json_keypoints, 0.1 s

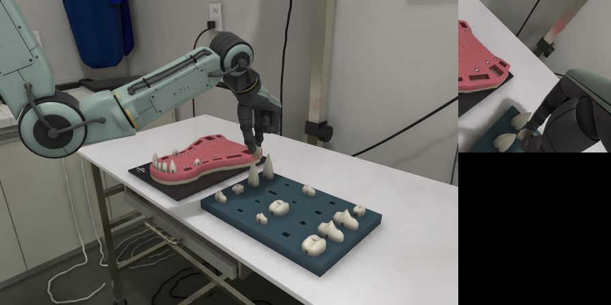R 616 -7 901, 0 -1 -100, 92 38 0, 0, tips 19 41 149, 22 68 151, 8 53 79, -13 50 70. Camera 138 -660 1209, 48 79 -38, 85 -53 -3
{"arm": {"points": [616.0, -5.6, 1020.8, 606.9, -10.6, 900.9, 625.6, -2.8, 900.8], "thumb": [19.1, 40.9, 148.7], "index": [21.6, 67.7, 150.5], "middle": [8.1, 52.9, 79.0], "ring": [-13.3, 49.6, 70.4]}}

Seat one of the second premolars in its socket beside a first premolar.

{"arm": {"points": [603.5, 46.7, 1025.2, 595.2, 40.4, 905.2, 611.1, 52.6, 905.1], "thumb": [19.5, 48.6, 146.8], "index": [22.5, 60.7, 148.4], "middle": [8.1, 52.7, 78.8], "ring": [-13.3, 50.1, 69.3]}}
